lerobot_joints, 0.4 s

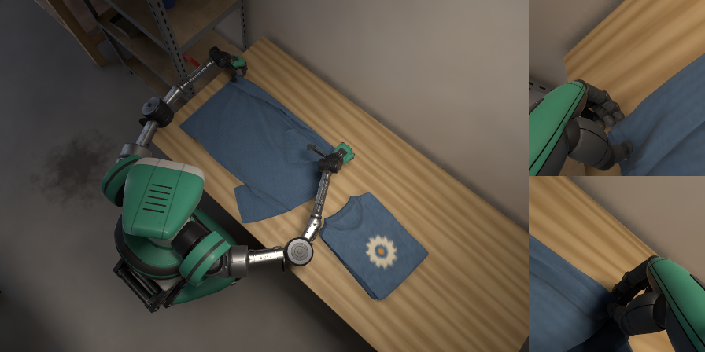R joints 109 47 -85 73 64 -53 33, 773 -284 822, 16 -1 -99, 99 0 16, 0, tips 16 45 122, 20 59 126, 3 58 126, -12 51 121, -28 53 109. L joints 102 32 -60 47 61 -72 11, 777 311 817, -10 0 -100, -100 -1 10, 28, tips 15 -25 125, 21 -69 125, 4 -68 125, -13 -69 121, -28 -71 109. Torso joints 89. Base. Camera 189 -385 2077, 23 21 -95, 67 -74 0
{"right_j1.pos": 109.5, "right_j2.pos": 46.9, "right_j3.pos": -85.2, "right_j4.pos": 72.8, "right_j5.pos": 64.5, "right_j6.pos": -52.7, "right_j7.pos": 33.1, "right_grip.pos": 0, "right_thumb_x.pos": 16.0, "right_thumb_y.pos": 44.5, "right_thumb_z.pos": 122.2, "right_index_x.pos": 19.8, "right_index_y.pos": 59.2, "right_index_z.pos": 125.7, "right_middle_x.pos": 3.4, "right_middle_y.pos": 57.7, "right_middle_z.pos": 125.8, "right_ring_x.pos": -12.4, "right_ring_y.pos": 50.9, "right_ring_z.pos": 121.3, "right_little_x.pos": -28.0, "right_little_y.pos": 52.7, "right_little_z.pos": 109.1, "left_j1.pos": 102.3, "left_j2.pos": 32.0, "left_j3.pos": -59.6, "left_j4.pos": 46.7, "left_j5.pos": 60.8, "left_j6.pos": -72.5, "left_j7.pos": 10.9, "left_grip.pos": 29, "left_thumb_x.pos": 15.2, "left_thumb_y.pos": -25.4, "left_thumb_z.pos": 124.5, "left_index_x.pos": 20.9, "left_index_y.pos": -68.6, "left_index_z.pos": 125.4, "left_middle_x.pos": 4.1, "left_middle_y.pos": -68.0, "left_middle_z.pos": 125.2, "left_ring_x.pos": -12.6, "left_ring_y.pos": -69.0, "left_ring_z.pos": 121.4, "left_little_x.pos": -27.9, "left_little_y.pos": -71.0, "left_little_z.pos": 109.3, "t1.pos": 88.6, "forward.pos": 0.0, "left.pos": 0.0, "turn_left.pos": 0.0}

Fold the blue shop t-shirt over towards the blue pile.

{"right_j1.pos": 109.5, "right_j2.pos": 46.9, "right_j3.pos": -85.2, "right_j4.pos": 72.7, "right_j5.pos": 64.5, "right_j6.pos": -52.8, "right_j7.pos": 33.1, "right_grip.pos": 1, "right_thumb_x.pos": 21.2, "right_thumb_y.pos": 80.9, "right_thumb_z.pos": 98.9, "right_index_x.pos": 19.5, "right_index_y.pos": 32.7, "right_index_z.pos": 113.2, "right_middle_x.pos": 4.6, "right_middle_y.pos": 43.8, "right_middle_z.pos": 118.9, "right_ring_x.pos": -12.4, "right_ring_y.pos": 50.8, "right_ring_z.pos": 121.3, "right_little_x.pos": -27.9, "right_little_y.pos": 52.7, "right_little_z.pos": 109.1, "left_j1.pos": 102.1, "left_j2.pos": 32.0, "left_j3.pos": -59.6, "left_j4.pos": 46.6, "left_j5.pos": 60.8, "left_j6.pos": -72.4, "left_j7.pos": 10.8, "left_grip.pos": 27, "left_thumb_x.pos": 14.4, "left_thumb_y.pos": -27.4, "left_thumb_z.pos": 124.0, "left_index_x.pos": 21.0, "left_index_y.pos": -66.8, "left_index_z.pos": 125.4, "left_middle_x.pos": 4.0, "left_middle_y.pos": -68.0, "left_middle_z.pos": 125.3, "left_ring_x.pos": -12.6, "left_ring_y.pos": -66.5, "left_ring_z.pos": 121.4, "left_little_x.pos": -27.9, "left_little_y.pos": -68.4, "left_little_z.pos": 109.3, "t1.pos": 88.5, "forward.pos": 0.0, "left.pos": 0.0, "turn_left.pos": 0.0}
